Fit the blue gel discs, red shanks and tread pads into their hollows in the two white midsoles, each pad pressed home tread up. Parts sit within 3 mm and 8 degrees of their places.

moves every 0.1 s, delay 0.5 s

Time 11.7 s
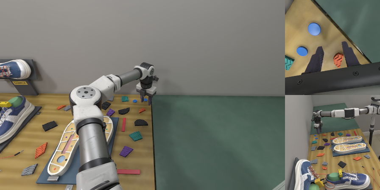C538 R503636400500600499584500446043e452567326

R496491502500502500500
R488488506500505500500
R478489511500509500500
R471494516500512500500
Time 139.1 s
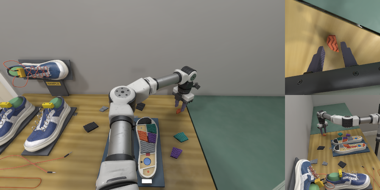C538 R553636386499600499553499415037e480573334

R500506500500501500500
R500508500
R500507500
R500505500
R500503500
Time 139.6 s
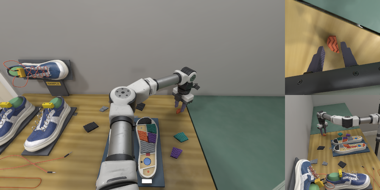C538 R553636387499600499553499415037e480574334

hold
hold
R500500499500500500476
hold
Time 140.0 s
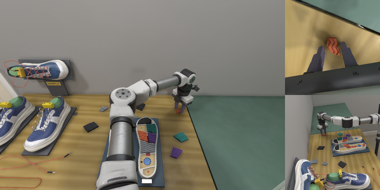C538 R553639387499600499553499415037e480575334

hold
hold
hold
hold
